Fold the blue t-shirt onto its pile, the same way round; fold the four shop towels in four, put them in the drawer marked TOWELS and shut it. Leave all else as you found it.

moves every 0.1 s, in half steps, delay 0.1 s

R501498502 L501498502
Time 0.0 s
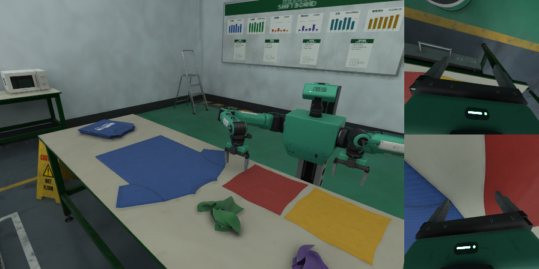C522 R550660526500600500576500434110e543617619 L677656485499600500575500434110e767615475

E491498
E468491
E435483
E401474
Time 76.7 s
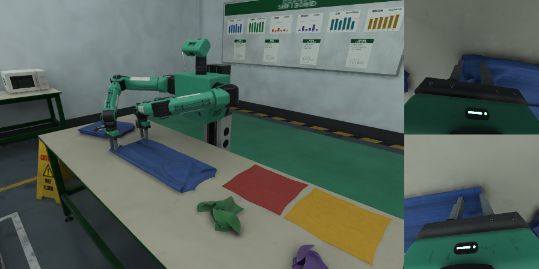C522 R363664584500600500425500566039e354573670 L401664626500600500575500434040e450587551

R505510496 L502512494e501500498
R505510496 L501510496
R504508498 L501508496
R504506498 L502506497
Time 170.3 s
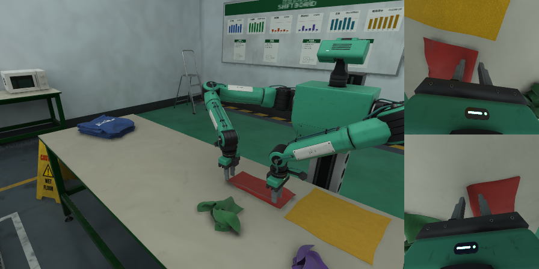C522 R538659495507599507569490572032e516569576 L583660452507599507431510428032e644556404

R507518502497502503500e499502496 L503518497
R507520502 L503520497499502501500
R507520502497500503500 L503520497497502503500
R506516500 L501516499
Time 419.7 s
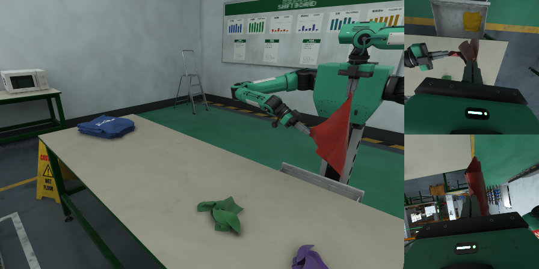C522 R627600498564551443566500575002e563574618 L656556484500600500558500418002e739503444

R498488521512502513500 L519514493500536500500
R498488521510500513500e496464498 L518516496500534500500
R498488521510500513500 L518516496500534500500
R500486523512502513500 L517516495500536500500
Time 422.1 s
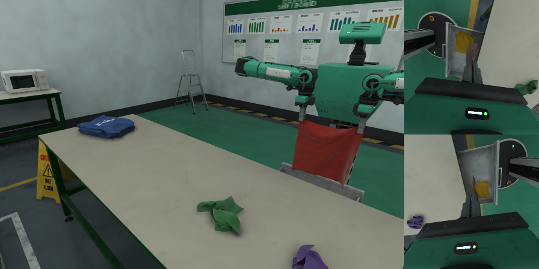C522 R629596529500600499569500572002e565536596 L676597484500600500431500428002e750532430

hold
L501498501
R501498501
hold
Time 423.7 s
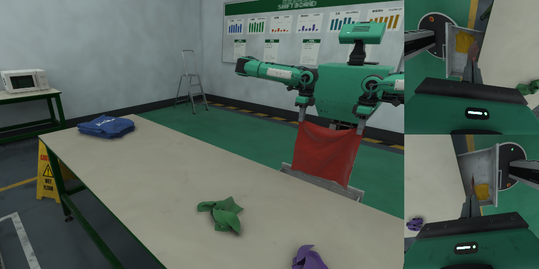C522 R629596529500600500569500572002e565536596 L675597485500600500431500428002e749532430

hold
hold
hold
hold
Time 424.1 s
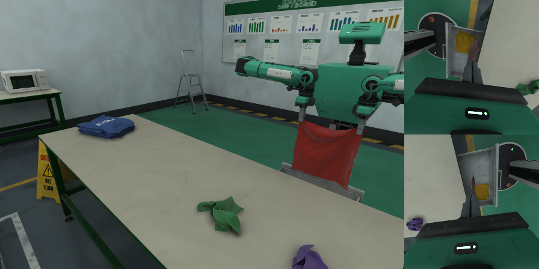C522 R629596529500600500569500572002e565536596 L675597485500600500431500428002e749532430

hold
hold
hold
hold
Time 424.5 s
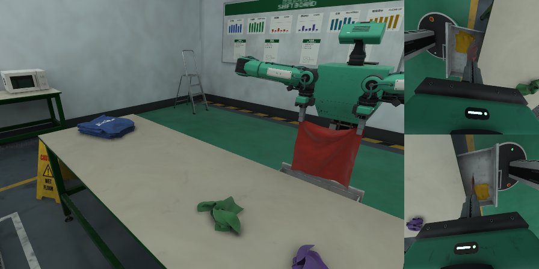C522 R629596529500600500569500572002e565536596 L675597485500600500431500428002e749532430

hold
hold
R500512503501500499500e499504501 L503514500
R498530504503500497500e497514500 L504530499501500499500
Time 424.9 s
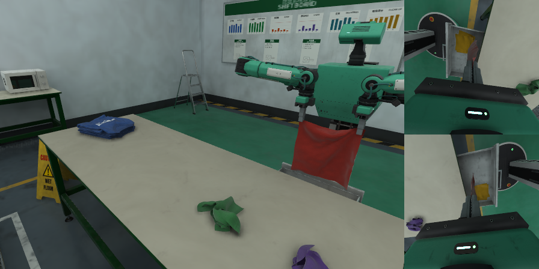C522 R629596529500600500569500572002e565536596 L675597485500600500431500428002e749533430

R496546501503500497500e493526501 L503546494504500496500
R493554498504500496500 L499554490504502496500
R489552497506500494500 L495552489504502496500
R486544494506500494500 L492542489504500496500
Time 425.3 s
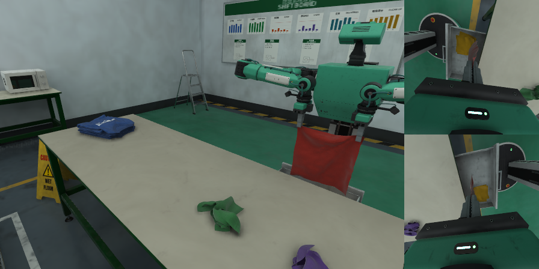C522 R628607529503600504569495572002e564542596 L676607483503600503430504428002e748539429

R483534488503500494500 L488534484506500494500
R479526481504500496500 L479526478506500494500
R471522472506500494500 L472520471506500494500e480510500
R465518464506500494500 L465518464506500494500
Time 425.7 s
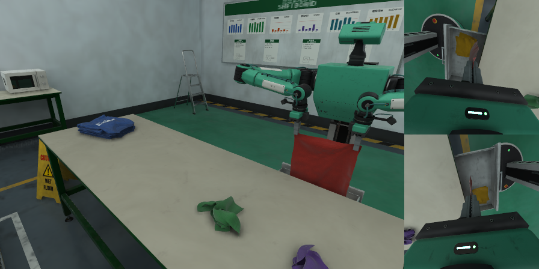C522 R622614524508599508569489572002e564547594 L671615477508599508431511429002e745543429

R460516458506500494500 L460516461506500494500
R460514458504500496500 L458514459504500496500
R460512461504500496500e505506479 L458512459504500496500
R461510462503500497500 L463510461504500496500e472510502
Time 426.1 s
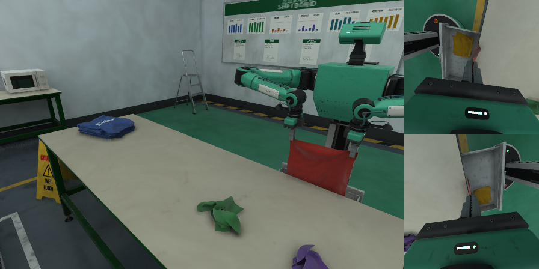C522 R613618515512599512568483571002e564550590 L662619468512599512432517429002e740546429

R463508461503500497500 L464508462503500497500e470504504
R463510461 L461508462501500499500
R461510462501500499500 L461510462501500499500
R461508462501502499500 L461508462501500499500
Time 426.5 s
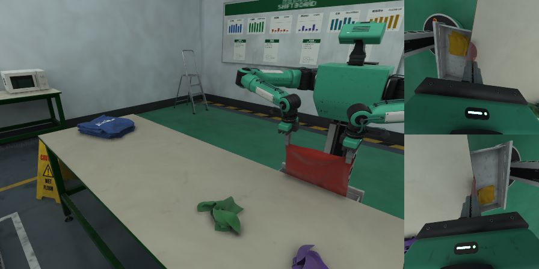C522 R606620507513598514568481571002e566551585 L655621461514598514432520429002e733548430

R464508462501500499500 L461506462501500499500
R464508462501500499500 L464506462501500499500
R463508461501500499500 L463508464501500499500e462508509
R463508461 L463510464e457508510
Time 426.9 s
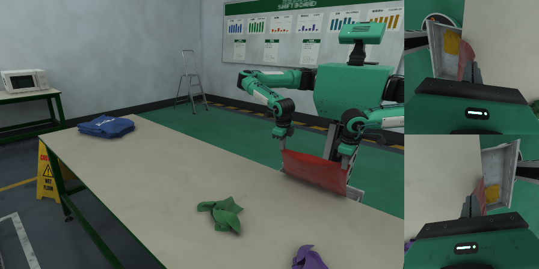C522 R598622499515598516568478570002e568554579 L647623452515598516432522430002e727550431

R463510461499500501500 L460510461e463510511
R461512462497500503500 L461512460497500503500e463516510
R460514461496500504500 L463514461e464514512
R460514461 L461514462497500503500
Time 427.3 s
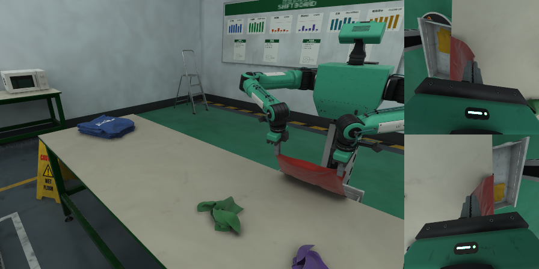C522 R588625489514598515568479570002e570556573 L637626442515598515432521430002e719552433

R463514461497500503500 L461514462496500504500
R465518464496500504500 L463518464496500504500
R467522465493500507500 L467522465494500508500
R468526467490500510500e515508475 L468526467490500510500
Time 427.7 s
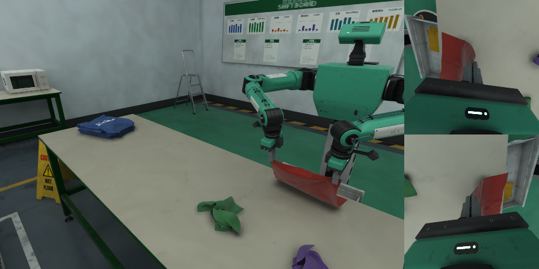C522 R581629481513598513568482571002e573559566 L630630434513598513432518429002e713556435

R472528471488500511500e512510480 L471528472488500511500
R475528477487500512500 L475530477488500511500
R481528483490500510500 L482526481490500510500
R488520487493500507500 L489520488491500508500
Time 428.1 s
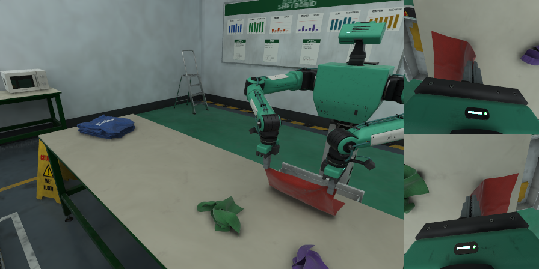C522 R574636475505600504569494572002e575561564 L623637428505600505431507428002e710559437

R494508494496500504500 L494510494
R500500500497500503500
hold
hold
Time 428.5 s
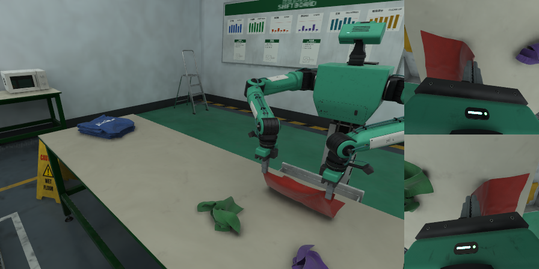C522 R574637474503600502569496572002e575562564 L622638427503600503431504428002e710560437

hold
hold
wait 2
R508496509497502503500 L507498507497500503500e504494499
R514496517494502506500 L513498510494502506500
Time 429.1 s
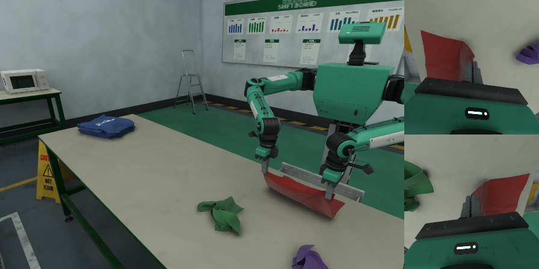C522 R574637474502600502570497572002e574562565 L623638427502600502431503428002e711559436

R522494526491502508500 L519496515491502508500
R528492532490502510500e482482534 L525496520490502510500
R532494533490502513500 L528500523490504513500
R532494533488504511500 L526500522490504513500
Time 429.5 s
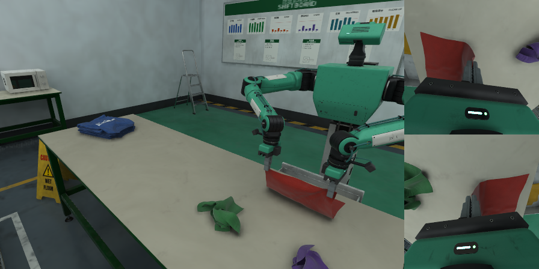C522 R578636479496600496570506571002e570558573 L626638430496600496430494429002e719556433

R532496533488504511500 L526500522490504513500
R530498532488504511500 L526500522488504511500
R532498530488502511500 L528502523487502512500
R530498532488502511500 L526502525487502512500
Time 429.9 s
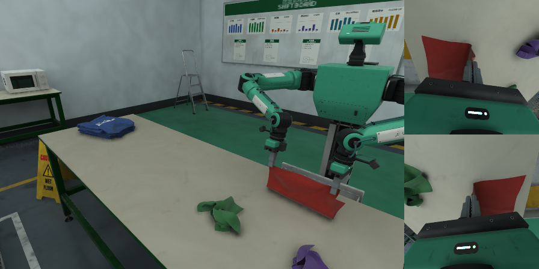C522 R585636486487598487571519568002e567556580 L632639435487598488429482432002e727555431

R532504530490502513500 L528506523487502512500
R530508529488502514500e496498510 L528510523488502514500e526498495
R532514528488502514500e497498506 L529514525488502514500e526502495
R529516528488502514500e497508506 L528514526488502514500
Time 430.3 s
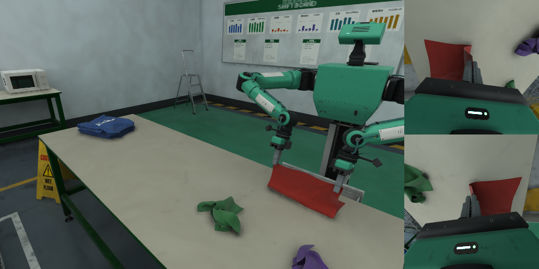C522 R591637492477595479570531564002e566555584 L637641440477595479430469436002e734554429

R530522529490502513500 L528516526488502514500
R529522528488504514500 L526518525487502512500
R528522526488504514500 L525518523487502512500
R528524526490502513500 L522520523488502514500
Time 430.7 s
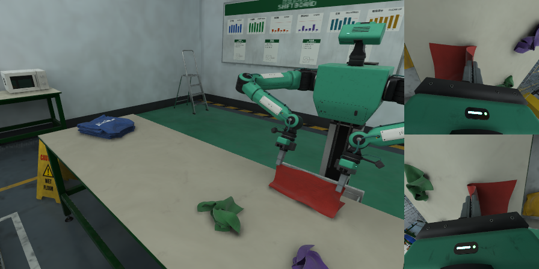C522 R597642497467590471568544559002e566560584 L643644445468590471433457440002e739558428

R526522525488500511500 L524522522488502514500
R525524523490500513500 L524522522490502513500
R524528525490502513500 L521526522490502513500
R524530522490502513500 L519528520490502513500
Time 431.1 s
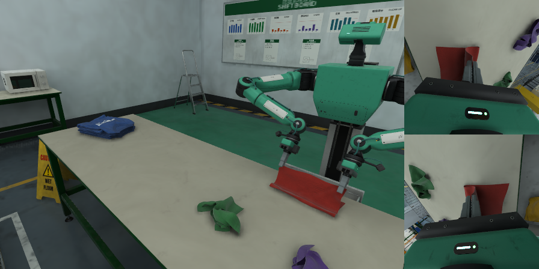C522 R603647502459584465564554555002e566566584 L648649450459584465436446445002e743565428

R519528520491502511500 L517526517491502511500
R519526517491500511500e507526487 L515522516490500510500e506528503
R514522514493500507500 L512518513493500507500e500518503
R510516510494500506500 L508514509494500506500
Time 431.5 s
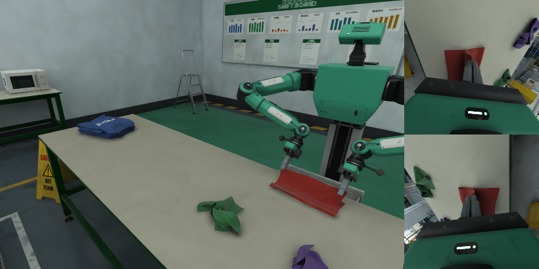C522 R607654506452578459559563550002e568572582 L651655453452578459441437450002e745571429

L504506504
hold
hold
R501498501
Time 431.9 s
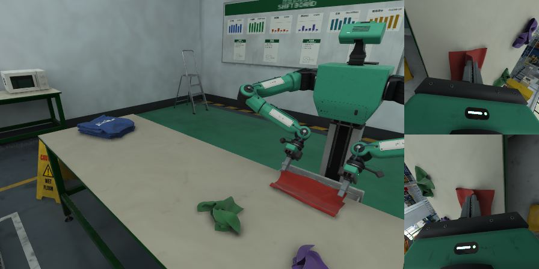C522 R607655507451577458558564550002e568573581 L652656454451577458441436450002e745572429

hold
L501500501
R504504504499500501500 L503504503500500503500
R507510504497500503500 L506508506497500506500
R511514506496500507500 L508514506494500506500
R513518507494500508500 L511518506493500507500
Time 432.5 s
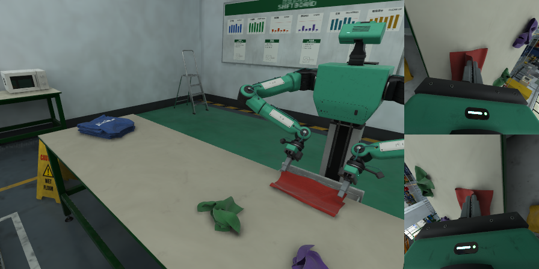C522 R608657507450575457557566549002e569576580 L652658454450575457443434451002e746575429

R513522510494500508500 L513520507494500508500
R513522510493500507500 L513520507494500508500
R513520510493500507500 L511518509493500507500
R511516509494500506500 L511514509493500507500
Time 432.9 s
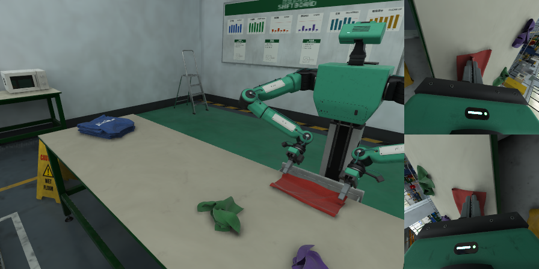C522 R611662509446570454554571545002e571582579 L655663455446571454446429454002e748581431

R508512509497500506500 L510510507496500507500
R506508506497500506500 L508508506
L506504503499500501500
hold
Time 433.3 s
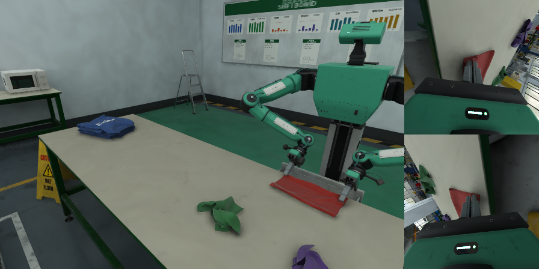C522 R612664510443567452551574543002e573585578 L657665456443567452449426456002e749583431

hold
hold
R501498501500500500506 L500496503499500501510
R501496501500500500512 L500494503499500501512
R501494501 L501494501500500500500
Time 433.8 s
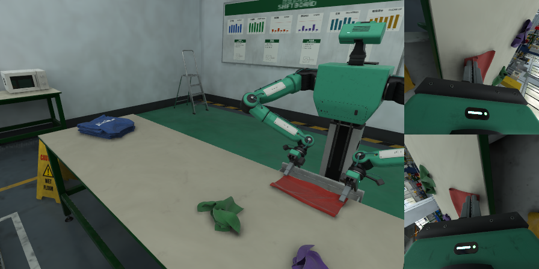C522 R612664510443567452551574543002e573585578 L656664457443567452449425457014e749583431

R501494504500500500514 L503496503
R508494509501500499500e499494496 L508494509
R517492515500500497517e500494494 L517492515500500497506
R522488520502500496500e501498499 L525490520502500496500
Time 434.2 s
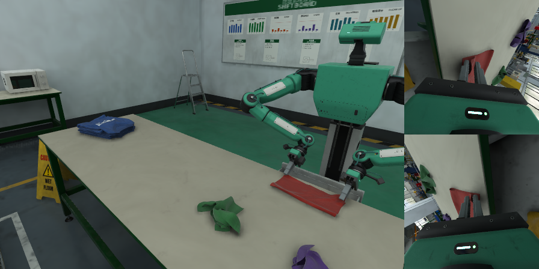C522 R613663511444567452551574544019e572584577 L658664457443567452449426456020e750583431

R524486522504500496504 L525486523504500496503
R517482515509500492500 L517482517510500490500e502474493
R510480507513500485503 L510478510513500485503
R503476503516502479500 L506474506515500481500
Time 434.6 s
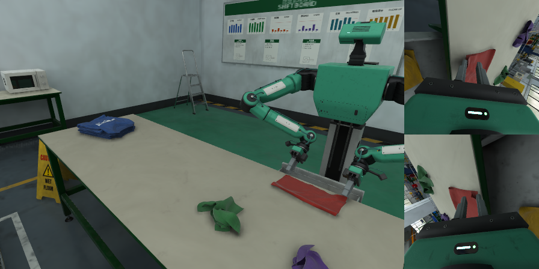C522 R618659514449574456556567548026e571581578 L662660461449574457444433452026e751578430

R503472503517502478503 L504472504516500479503
R504466502517500481500 L504468504516500479500
R501468501515500483500 L506470506516500482500
R500474500510500487500 L504474504512500486500
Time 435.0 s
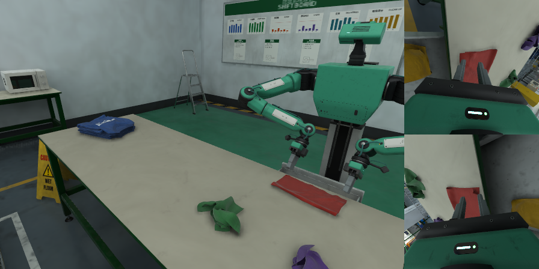C522 R618654514459584465564554555029e568574582 L663655462459584465436446446029e750570428

R500480500507500490500 L501480504509500489500
R500488500 L501488504
R499496501501500499500
R501498501 L501498501
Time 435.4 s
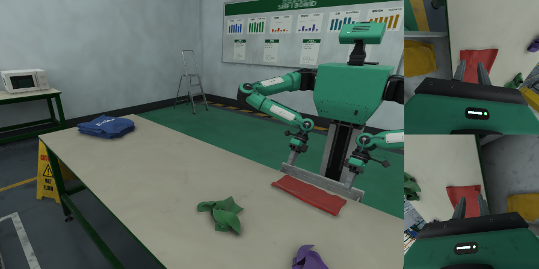C522 R618651514464588470567547557029e567572583 L663652462465588470433453443029e750566428

R501498501
R501500501501500499497 L499498501500500500497
R497500494504500496500e500490497 L494500500504500496500e489490497
R492502486506498492500e499484496 L487500495509498492500e479484501
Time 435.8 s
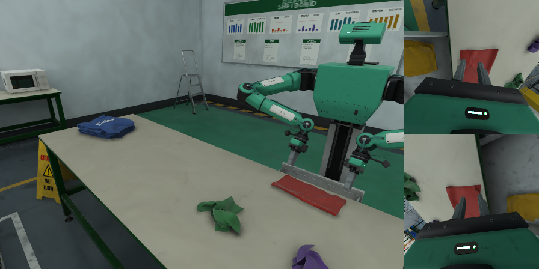C522 R618651513465589471568545558026e567571583 L663652462465589471432455442026e749566428

R488504476512496486494e499484496 L480504491512496486494e470482501
R485506470516496482487 L476506490515496483487
R485508467517496481500 L472508488517496481500
R487512469517496481496 L475510488517496481496
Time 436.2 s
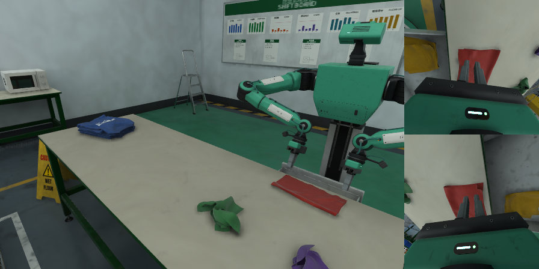C522 R615652508475594478570533563013e567568581 L658653460475594478430467437013e742562428

R486512471515496481500 L475510488516496482500
R486514471513496482500 L476512490516498482500
R486520474515498483500 L476518490515498483500
R488526476513498485500 L476526490514498486500
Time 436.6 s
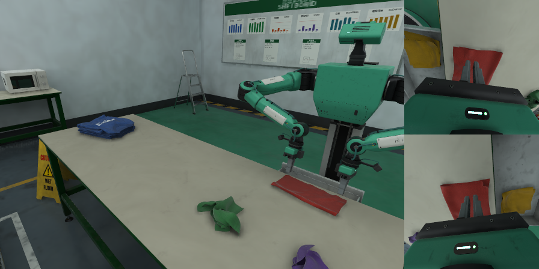C522 R612656501490599491572513568008e569569578 L652657456491599491428487432008e734563429

R488530479510498487500 L479530490513498488500
R491530481510498490503 L483530491510498490500
R493524487509498492503 L487526493506498492500
R495518491506500494497 L493520496504500493500e479510507
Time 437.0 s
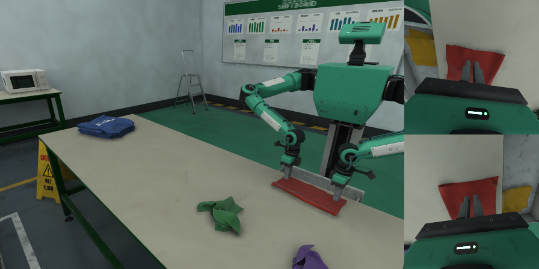C522 R609662497498600498572503570011e571574575 L648663454498600498428497430008e728567431

R497508497 L497508500503500497500
hold
R500498503500500500500
R501498501
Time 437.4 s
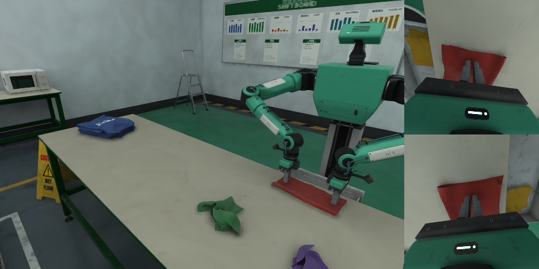C522 R609664496500600500572500570006e571574574 L648665454500600500428500430008e726567431

L500498500
hold
hold
hold
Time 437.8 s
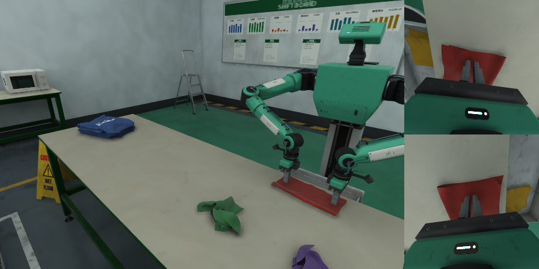C522 R609664496500600500572500570006e571574574 L648665454500600500428500430008e726567431

R500502503 L501502501
R500506503 L501506501
R501508501 L501508501
R501508501 L501508501
R501508501 L501508501
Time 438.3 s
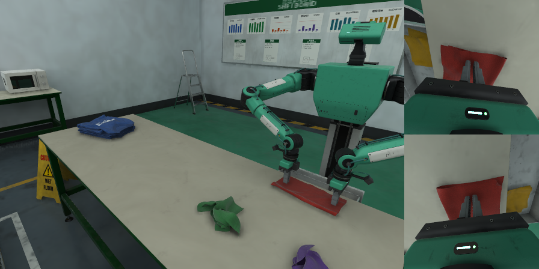C522 R609666496500600500572500570006e572576574 L648667453500600500428500430008e726569432

R501506501 L500506503
L500502503500500500497
R500502503
Re502498496
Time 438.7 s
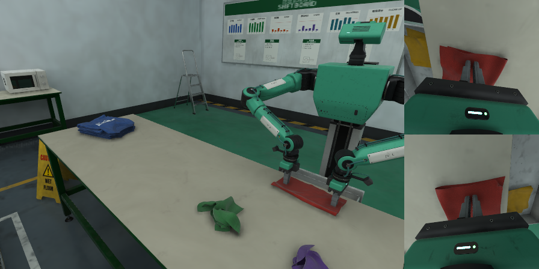C522 R609666496500600500572500570006e572576574 L647667453500600500428500430000e726569432

L503502503500500500508
hold
hold
hold
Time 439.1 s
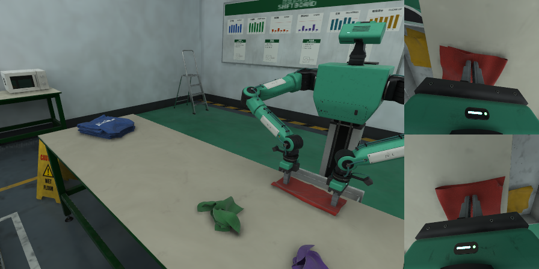C522 R609666496500600500572500570006e572575573 L648667454500600500428500430006e726569432

hold
R504502504 L506502506
R507502507 L510502510
R511502514 L517502517
R515502519 L521502522
